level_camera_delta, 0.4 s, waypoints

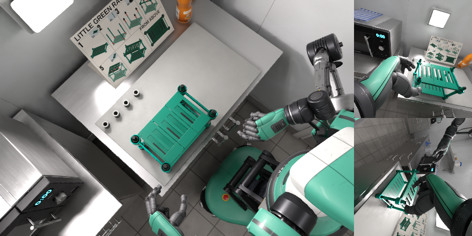R 229 771 184, -48 78 39, -62 1 -78, 39, tips 15 10 124, 15 84 125, 7 44 74, -10 40 66, -22 39 59. L -19 730 -34, 21 67 71, 96 0 -28, 60, tips 15 -10 124, 24 -84 125, 7 -84 125, -10 -40 66, -21 -39 60. Base. Camera 1069, 0 97 26, 100 0 0

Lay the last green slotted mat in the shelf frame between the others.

R502499500500500499499t500500500i500501500m500500500r500500500l500500500 L499500500500500500501t500500500i500500500m500500500r500500500l500500500 B500500500
